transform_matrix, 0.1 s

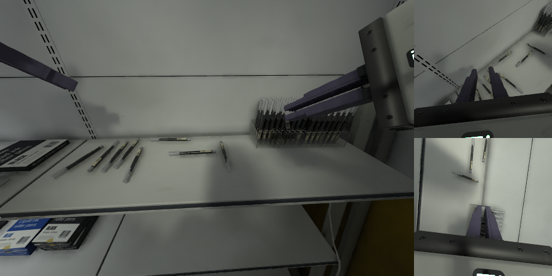R 463 -92 1266, 63 47 -62, 63 16 76, 9. L 405 405 1314, 70 -23 -67, -31 -95 0, 30. Base. Head 13 31. Camera 158 20 1366, 84 20 -51, 23 -97 0
right matrix: -0.456 0.629 0.630 0.463 0.867 0.155 0.474 -0.092 0.200 0.762 -0.616 1.266; gripper: 0.009
left matrix: 0.638 -0.309 0.705 0.405 -0.205 -0.951 -0.231 0.405 0.742 0.003 -0.670 1.314; gripper: 0.030
base: 0.000 0.000 0.000
head: 0.230 0.540

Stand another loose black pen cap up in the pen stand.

right matrix: -0.157 0.677 0.719 0.486 0.917 -0.171 0.361 -0.114 0.368 0.716 -0.593 1.280; gripper: 0.000
left matrix: 0.639 -0.309 0.705 0.405 -0.205 -0.951 -0.231 0.405 0.742 0.003 -0.671 1.314
